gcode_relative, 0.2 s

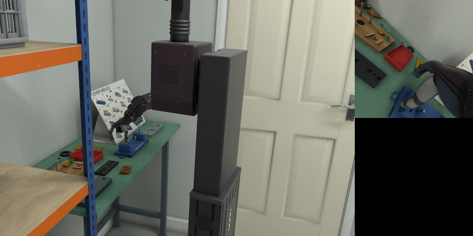R 435 -244 95, 0 -1 -100, 99 11 0, 62, tips 12 2 105, 20 76 105, 5 76 105, -8 34 55, -18 33 50. Base. Camera -370 1015 663, 36 -88 -30, -92 -39 4

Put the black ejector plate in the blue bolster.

G91 G1 X-3.1 Y43.5 Z-12.5 A0.2 B0.0 C0.0 S62.2
